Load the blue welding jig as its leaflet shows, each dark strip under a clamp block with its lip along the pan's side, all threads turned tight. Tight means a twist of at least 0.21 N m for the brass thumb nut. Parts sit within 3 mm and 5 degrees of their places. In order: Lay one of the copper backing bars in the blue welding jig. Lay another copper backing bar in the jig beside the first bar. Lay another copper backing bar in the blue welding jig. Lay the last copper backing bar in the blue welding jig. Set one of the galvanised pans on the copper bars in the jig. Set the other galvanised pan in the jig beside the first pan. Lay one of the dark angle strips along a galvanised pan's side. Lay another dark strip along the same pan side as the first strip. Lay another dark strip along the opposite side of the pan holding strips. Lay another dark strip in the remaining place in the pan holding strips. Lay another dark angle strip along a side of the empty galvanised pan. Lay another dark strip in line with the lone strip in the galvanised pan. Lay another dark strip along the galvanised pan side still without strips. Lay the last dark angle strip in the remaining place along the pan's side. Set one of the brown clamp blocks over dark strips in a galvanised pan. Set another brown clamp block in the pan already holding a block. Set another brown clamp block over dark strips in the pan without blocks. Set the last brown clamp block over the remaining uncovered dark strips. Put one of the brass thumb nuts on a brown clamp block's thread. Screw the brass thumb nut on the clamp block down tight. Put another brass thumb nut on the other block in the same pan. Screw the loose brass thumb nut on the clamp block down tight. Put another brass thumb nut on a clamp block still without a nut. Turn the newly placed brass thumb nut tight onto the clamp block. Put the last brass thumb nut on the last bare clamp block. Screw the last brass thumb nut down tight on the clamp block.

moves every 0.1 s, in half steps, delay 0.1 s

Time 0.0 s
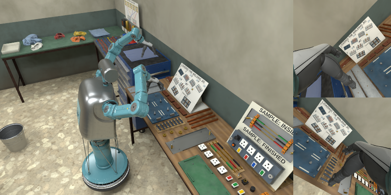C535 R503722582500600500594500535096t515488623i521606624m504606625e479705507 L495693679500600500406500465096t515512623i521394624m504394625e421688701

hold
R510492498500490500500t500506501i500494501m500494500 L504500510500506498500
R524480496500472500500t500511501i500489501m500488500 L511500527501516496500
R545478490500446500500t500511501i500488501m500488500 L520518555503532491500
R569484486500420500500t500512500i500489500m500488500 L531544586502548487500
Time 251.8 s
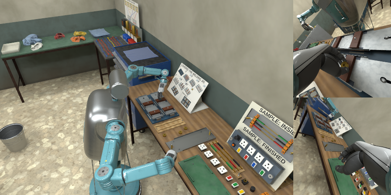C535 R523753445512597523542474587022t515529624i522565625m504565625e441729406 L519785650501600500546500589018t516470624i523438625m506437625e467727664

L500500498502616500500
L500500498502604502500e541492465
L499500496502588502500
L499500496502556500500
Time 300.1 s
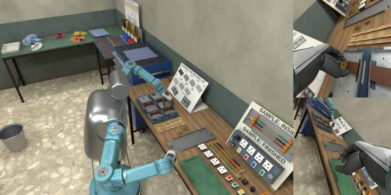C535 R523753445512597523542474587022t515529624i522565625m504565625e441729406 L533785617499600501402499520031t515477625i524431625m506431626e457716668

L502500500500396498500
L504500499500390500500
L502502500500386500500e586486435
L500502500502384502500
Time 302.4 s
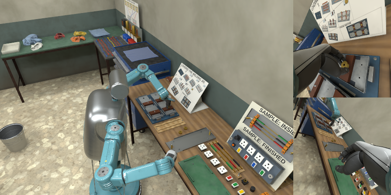C535 R523753444512597523542474587022t515529624i522565625m504565625e441729406 L533785617499600500450500413018t515470624i523436625m505438625e478714653

L500500500498622500500t504468486i498516494m500514493
L500500500498622500500
L500500498500610498500t504469487i498517494e424516552
L500500498500596498500
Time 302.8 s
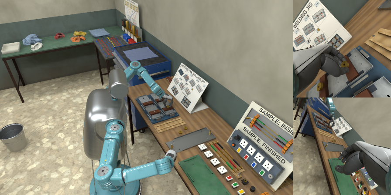C535 R523753445512597523542474587022t515529624i522565625m504565625e441729406 L533785618499600500402499482017t515469624i523435625m506438625e460717667

L500500498498586500500
L500500498498580500500
L500500498500574498500
L499500496500572498500e501526504
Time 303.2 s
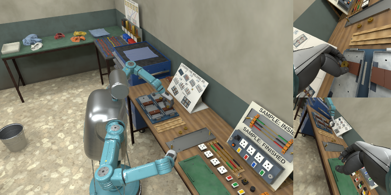C535 R523753445512597523542474587022t515529624i522565625m504565625e441729406 L533785618500600500409499542017t515469624i524435625m506438625e455719670

L499500496500574500500e511548502
L500500498500580500500e524560496
L500500498500586500500e538558485
L498500498500596502500
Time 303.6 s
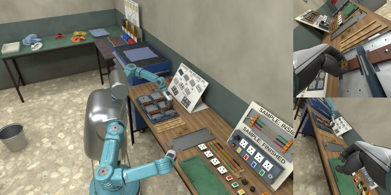C535 R523753444512597523542474587022t515529624i522565625m504565625e441729406 L533785618500600500444500583017t515469624i524436625m506438625e459729669

L498500498500610502500
L498500498500618500500
L498500498500622500500
L496500499502622500500e591492415
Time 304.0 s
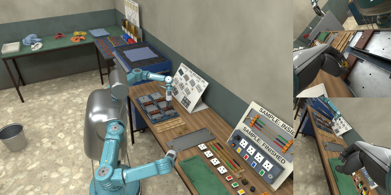C535 R523753444512597523542474587022t515529624i522565625m504565625e441729406 L533785617501600499520500598017t515469624i524436625m506438625e476734657

L496500499502622500500
L496500501504622499500
L496500501504622499500e554478424
L496500501504612501500e536468439
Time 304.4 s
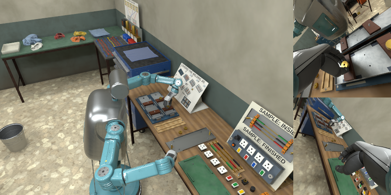C535 R523753444512597523542474587022t515529624i522565625m504565625e441729406 L533785617501600498588500547017t515470624i524436625m506439625e490731640

L498500502504598501500e521468458
L498500502504568501500
L499500504502532500500
L499500504502508500500m499513494
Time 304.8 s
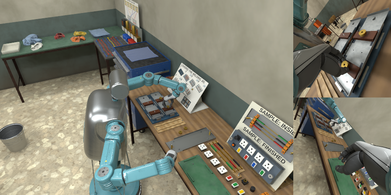C535 R523753444512597523542474587022t515529624i522565625m504565625e441729406 L533785617499600499599500489017t516470624i524436625m506439625e494727634

hold
hold
L499498504504494499500t502477492i498512496m500509496
L499496504502488500500t500493498i500504499m500502499
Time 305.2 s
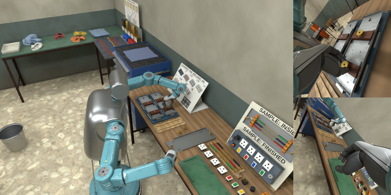C535 R523753444512597523542474587022t515529624i522565625m504565625e441729406 L533785617500600499599500489017t516470624i524436625m505439625e494727634

L499496504502474500500t500501500i500499500m500499500
L498498502502458500500t501501500i500498500m500499500e494498511
L498498502502428500500t501501500i500498500m500498500
L501498504502400500500t501501500i500497500m500498500
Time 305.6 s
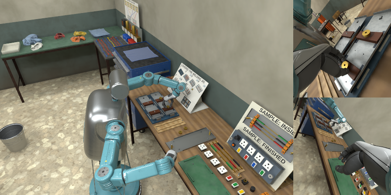C535 R523753444512597523542474587022t515529624i522565625m504565625e441729406 L533785617500600499598500520023t514474625i524434625m505437625e492728637

L499500504502384500500t502504499i500495500m500495500e459504568
L498500502500380500500i500497500m501495500
L500500502500380500500t500502500e429494585
L500500502500380500500
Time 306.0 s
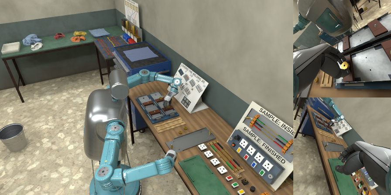C535 R523753444512597523542474587022t515529624i522565625m504565625e441729406 L533785617500600501550499586031t516477624i524430625m506431625e481728652

L500498502500380500500m500499500
L498500502498382500500e407488571
L500500500498386498500
L500500500500392498500e429472538
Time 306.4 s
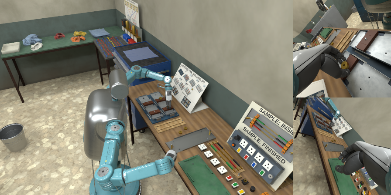C535 R523753445512597523542474587022t515529624i522565625m504565625e441729406 L533785617499600501469499595031t515477624i524430625m506431625e464725666

L500498498498404498500e447464523
L498498498498418498500
L498500498500428498500
L498500498500428500500e487500504
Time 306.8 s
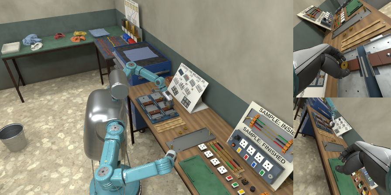C535 R523753444512597523542474587022t515529624i522565625m504565625e441729406 L533785617500600501419499559031t515477624i524430625m506431625e455719669

L500500498500426500500e497522505
L502500500500422498500
L502498502500414498500
L502498500500402500500
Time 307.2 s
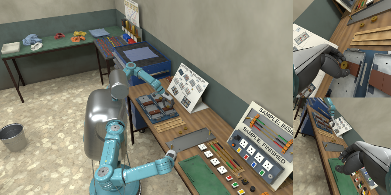C535 R523753444512597523542474587022t515529624i522565625m504565625e441729406 L533785617499600501400499506031t515477624i524430625m506431625e457721669

L502502500500390500500
L502502500500384498500
L500502500502382500500e590490432
L500502500502382502500
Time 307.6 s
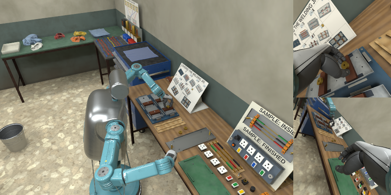C535 R523753444512597523542474587022t515529624i522565625m504565625e441729406 L533785617500600499427500431031t515477624i524430625m506431625e473720659

L500500498502386502500e576500424
L500502498500400502500e559482429
L500502498500424502500e541468440
L500500500502458502500
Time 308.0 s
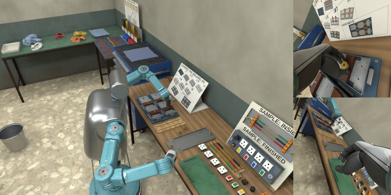C535 R523753444512597523542474587022t515529624i522565625m504565625e441729406 L533785617500600500490500401031t515477624i524430625m506430625e485717645

hold
hold
hold
Lt500498500i500501500m500501500
Lt500495500i500505500m500505500
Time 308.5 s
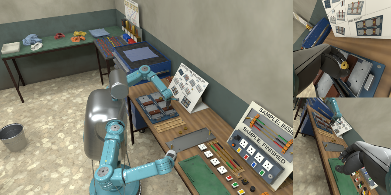C535 R523753444512597523542474587022t515529624i522565625m504565625e441729406 L533785617500600501496501400031t516476624i524430625m506431625e486717644

hold
Lt500495500i500505500m500505500
Lt499500500i500505500m500505500
Li500501500m500505500
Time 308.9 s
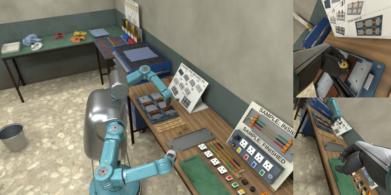C535 R523753444512597523542474587022t515529624i522565625m504565625e441729406 L533785617499600501496501400022t515473625i524435626m506436625e486717644

Lt500495499i500502499m500501499
Lt502481495i499508498m500506497
L500500498t503474491i498511496m500509495
hold
L500500500500504498500t503476492i498513496m499511496
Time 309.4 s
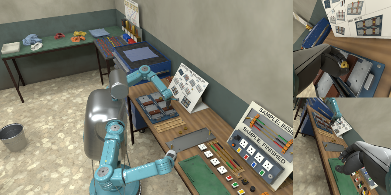C535 R523753444512597523542474587022t515529624i522565625m504565625e441729406 L533785617499600501496501400018t515470624i524436625m507437625e487717643

L500498502500536498500
L500498502498578500500t503475491m499512495e463484543
L500500502498602500500t503473490i497515495
L500500500500608500500t504470488i497516494m500513494
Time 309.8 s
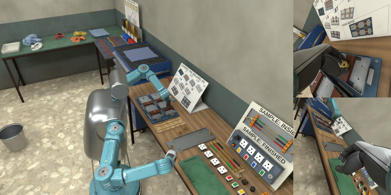C535 R523753444512597523542474587022t515529624i522565625m504565625e441729406 L533785617500600500460500408018t515470624i524436625m506438625e480715651

L500498500500610500500t504468486i497517493m500514493e423500570
L500498500500610500500
L500498498498610500500
L500500498498610500500e427512547
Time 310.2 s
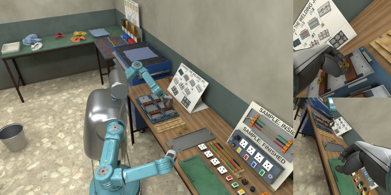C535 R523753445512597523542474587022t515529624i522565625m504565625e441728406 L533785618499600501406500465017t516470624i524436625m507438625e463717665

L500498498498600500500
L497498496498586500500
L499498496498578500500
L500498498500574498500
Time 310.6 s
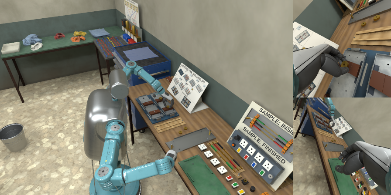C535 R523753445512597523542474587022t515529624i522565625m504565625e441729406 L533786618499600501405499532018t516469624i524436625m507438625e455718669

L499498496500572498500e503530504
L499498496500574500500e513552502
L500498498500584502500e527560493
L498498498500596502500
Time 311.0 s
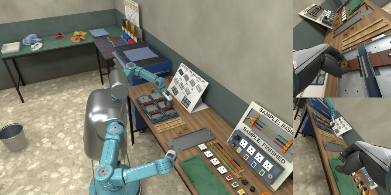C535 R523753445512597523542474587022t515529624i522565625m504565625e441729406 L533786618500600501435500576018t517469624i524436625m507438625e458727669

L497498496498604500500
L495498497498608500500
L495498497500602500500
L494498499502590502500t499469487i498519494m499513494
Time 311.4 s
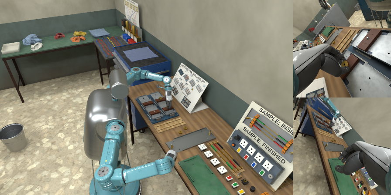C535 R523753444512597523543474587022t515529624i522565625m504565625e441729406 L534786617501600499503501600017t520470624i523435625m507439624e472732661

L494498499502560502500
Lt494469487m499511495
L492496501502508502500
hold
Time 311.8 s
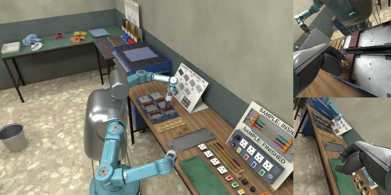C535 R523753445512597523542474587022t515529624i522565625m504565625e441729406 L534786617501600499536501593015t523469624i525436625m505441624e478733656

Lt492470487
L494498501502514500500e509490492
L496498501502552500500
L498498498502576500500t491470487
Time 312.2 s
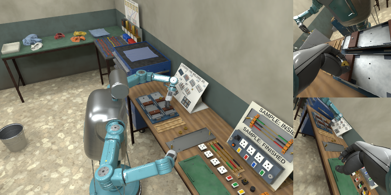C535 R523753445512597523542474587022t515529624i522565625m504565625e441729406 L533785617501600499543501590015t522469624i525436625m504441624e481732653

L498498498502554502500
hold
Lt490470487
hold
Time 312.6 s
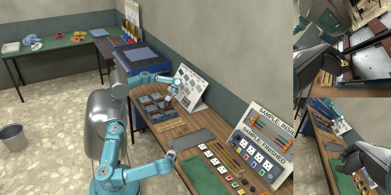C535 R523753445512597523542474587022t515529624i522565625m504565625e441729406 L534785617500600499568501573015t522469624i525436626m504442624e485733647

L496498501502504500500t488470486
L498498500502534500500
L498498498504574499500e536490449
L498498498504570499500
L498498500502536502500t487469486m502509495
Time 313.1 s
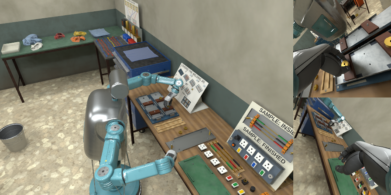C535 R523753444512597523542474587022t515529624i522565625m504565625e441729406 L534785617500600499587500549015t522469624i525435626m504442624e490732641

L496498503502512502500
Lt506481493i495523491m500506498
Lt514485494i496518493m499511495
L505498507504498497500t511490496i498516494m499511495
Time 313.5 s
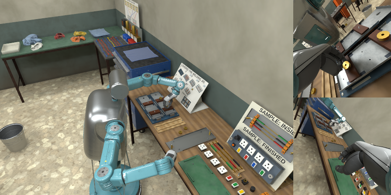C535 R522753444512597523542474587022t515529624i522565625m504565625e441729406 L532785616499600498591502541000t505448616i523440625m506444623e491732640

L508498509504494497500t509500501i500508497m500504498
L506498509504486499500t509518507i500497500m500493501
L506498509504472499500t507527508i500491500m500488501
L504500511504454499500t508531508i500491500
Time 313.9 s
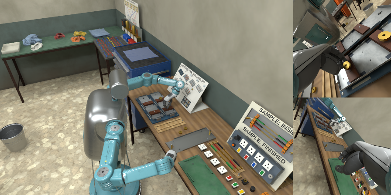C535 R522753444512597523542474587022t515529624i522565625m504565625e441729406 L533784615500600498588501547000t508451617i524438625m506440624e490732641

L500504514504430499500t507531507i499493500e464498553
L496508511504412501500t509523503i499498500e449498568
L497502505502402502500t505508501e436498574
L496498503502404502500t500496500
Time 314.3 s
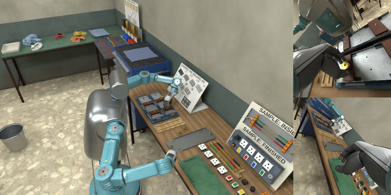C535 R523753445512597523542474587022t515529624i522565625m504565625e441729406 L533785617500600500554500584038t517484625i524430625m507431625e480732654

L497500505500414500500t498492500
L499502504500434500500
L498502502500462500500
L500502500
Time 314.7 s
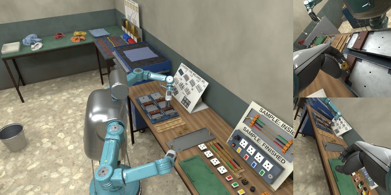C535 R523753445512597523542474587022t515529624i522565625m504565625e441729406 L532785617500600500502500600032t516477625i524430625m507431625e470732663

hold
hold
Lt499498500m500501500
Lt499494500i500504500m500505500
hold
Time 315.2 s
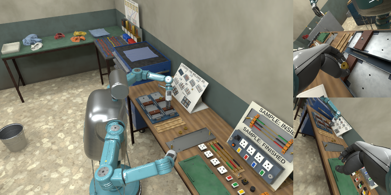C535 R523753444512597523542474587022t515529624i522565625m504565625e441729406 L532785617500600500500500600030t515476625i524430625m507431625e469732663

Lt500494500i500504500m500505500
Lt500500499i500504500
Li500504500m500500499
Li500504500m500500499
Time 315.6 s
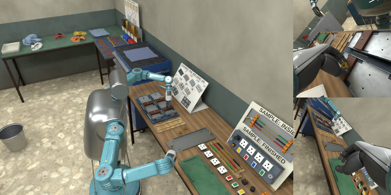C535 R523753444512597523542474587022t515529624i522565625m504565625e441729406 L532785617500600500500500600022t515473625i524436625m507435626e469732663

Li500505500
Lt501492499i500503499m499505499
Lt502483496i499506497m499509497
L500500500500502500500t502476492i498510496m499512496
L500500500500530500500
